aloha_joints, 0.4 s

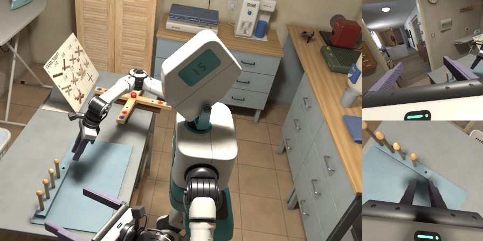R joints 91 32 -84 101 -106 82 51, 540 -84 116, 36 12 -93, 33 -95 1, 36. L joints -6 56 64 123 -77 69 -16, 417 404 406, 90 -43 -7, -44 -89 -10, 128. Torso joints 354. Base. Camera 223 953 1151, -7 -79 -61, -99 -1 13
[-0.098, 0.976, 1.115, 2.155, -1.352, 1.199, -0.275, 1.00, 1.584, 0.553, -1.472, 1.766, -1.844, 1.429, 0.889, 0.28, 0.354, 0.000, 0.000, 0.000]

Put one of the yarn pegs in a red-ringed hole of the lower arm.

[-0.098, 0.975, 1.114, 2.155, -1.351, 1.199, -0.277, 1.00, 1.542, 0.404, -1.490, 1.586, -1.882, 1.354, 0.808, 0.28, 0.354, 0.000, 0.000, 0.000]
